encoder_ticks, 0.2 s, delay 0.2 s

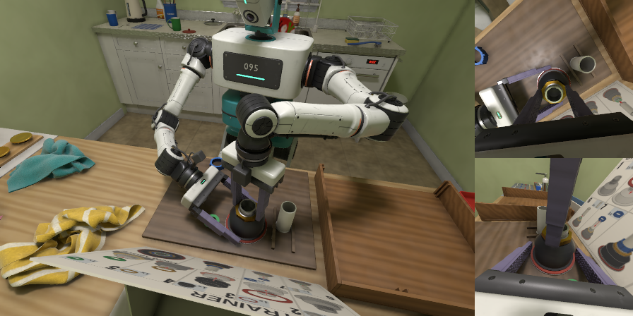R joints 47 11 -48 77 -93 56 -51, 526 142 846, 8 91 -41, 100 -8 0, 112. L joints 93 28 -82 81 -89 100 -142, 525 146 906, 0 1 -100, 26 97 0, 59. Torso joints 272. Base. Camera 847 240 1357, -70 -28 -66, -39 92 3
2583,2172,1503,2926,995,2683,1463,112,3105,2367,1117,2967,1034,3187,433,59,272,0,0,2048

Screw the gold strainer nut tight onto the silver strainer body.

2584,2174,1501,2928,990,2683,1467,103,3102,2367,1120,2967,1030,3187,134,50,271,0,0,2048
